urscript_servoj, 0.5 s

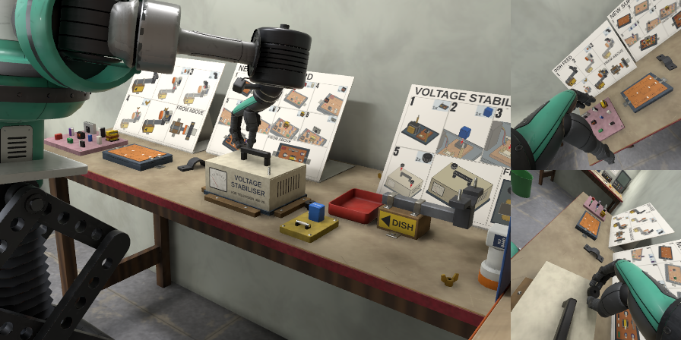R joints 86 40 -91 81 109 -52 -49, 553 -87 833, 1 0 -100, 19 98 0, 18, tips 15 31 124, 24 63 125, 6 64 125, -10 42 56, -22 42 51. L joints -1 46 45 125 61 -98 1, 389 452 982, 0 0 -100, -100 0 0, 96, tips 15 12 123, 21 -106 124, 4 -106 125, -13 -107 122, -28 -104 102. Torso joints 227. Base. Camera -419 -915 1192, 73 60 -32, 64 -77 1
servoj([1.5024, 0.6960, -1.5926, 1.4192, 1.9012, -0.9050, -0.8502]) # right
rq_move(207) # right
set_thumb([0.015, 0.031, 0.124]) # right
set_index([0.024, 0.063, 0.125]) # right
set_middle([0.006, 0.064, 0.125]) # right
set_ring([-0.010, 0.042, 0.056]) # right
set_little([-0.022, 0.042, 0.051]) # right
servoj([-0.0258, 0.8089, 0.7813, 2.1812, 1.0615, -1.7040, 0.0167]) # left
rq_move(0) # left
set_thumb([0.015, 0.012, 0.123]) # left
set_index([0.021, -0.106, 0.124]) # left
set_middle([0.004, -0.106, 0.125]) # left
set_ring([-0.013, -0.107, 0.122]) # left
set_little([-0.028, -0.104, 0.102]) # left
set_torso([0.227])
set_base([0.000, 0.000, 0.0000])

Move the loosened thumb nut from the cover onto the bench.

servoj([1.4648, 0.4562, -1.4821, 1.0139, 2.0413, -1.3758, -1.5461]) # right
rq_move(246) # right
set_thumb([0.015, 0.044, 0.120]) # right
set_index([0.023, 0.058, 0.124]) # right
set_middle([0.006, 0.057, 0.122]) # right
servoj([-0.0269, 0.8079, 0.7807, 2.1813, 1.0607, -1.7034, 0.0162]) # left
set_base([0.000, 0.000, -0.0001])
